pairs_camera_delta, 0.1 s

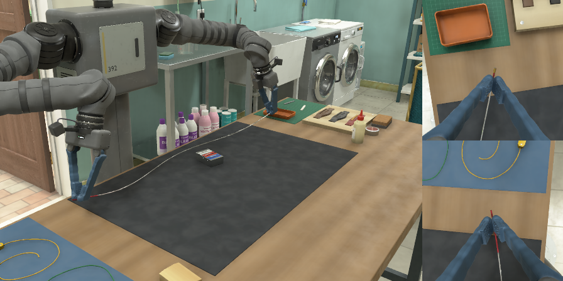R -308 131 1038, -14 99 6, -91 -15 38, 0. L 229 -114 1650, 27 80 54, 58 31 -76, 0. Camera 582, 1 -93 -38

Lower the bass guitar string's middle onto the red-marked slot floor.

R: position x=-39 y=-36 z=+10 rotation rx=-2.0 ry=+12.6 rz=+7.3 | L: position x=-8 y=-33 z=+2 rotation rx=+1.9 ry=-9.5 rz=-5.8 grip=+1
